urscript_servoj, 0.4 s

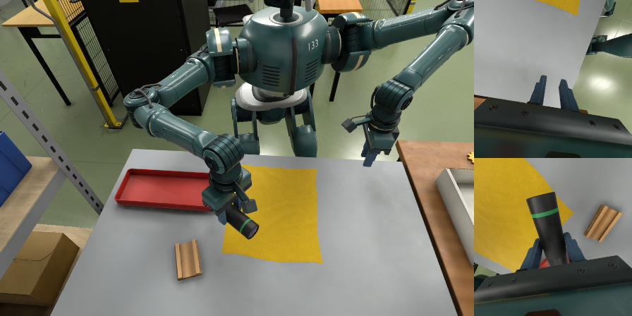R joints 94 44 -85 85 -89 98 2, 526 -252 96, 2 -2 -100, 62 -78 2, 42. L joints 130 34 -128 112 -63 68 -44, 414 151 88, 1 0 -100, -96 28 -1, 26. Torso joints 265. Base. Camera 884 -254 694, -66 5 -75, 14 99 -5
servoj([1.6471, 0.7663, -1.4822, 1.4817, -1.5511, 1.7165, 0.0429]) # right
rq_move(157) # right
servoj([2.2671, 0.5914, -2.2388, 1.9524, -1.1077, 1.1782, -0.7765]) # left
rq_move(196) # left
set_torso([0.265])
set_base([0.000, 0.000, 0.0000])

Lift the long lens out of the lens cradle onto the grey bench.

servoj([1.6384, 0.7068, -1.4653, 1.6474, -1.5328, 1.7185, -0.0358]) # right
rq_move(176) # right
servoj([2.2678, 0.5917, -2.2389, 1.9539, -1.1083, 1.1777, -0.7757]) # left
